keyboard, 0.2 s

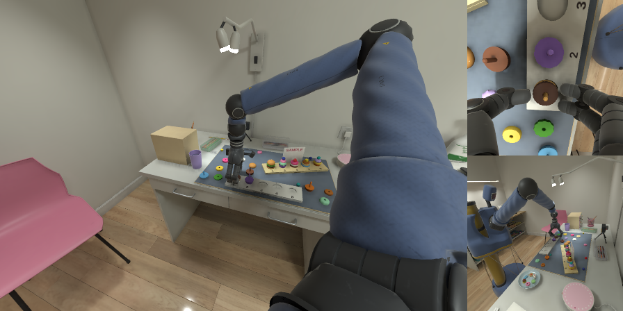R 12 499 615, 0 100 0, -31 0 -95, 44, tips 0 -34 159, 15 32 161, -15 32 161. Base. Head -37 31. Camera 534, 0 52 85, 100 0 0

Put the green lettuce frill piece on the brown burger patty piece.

> r2 z2
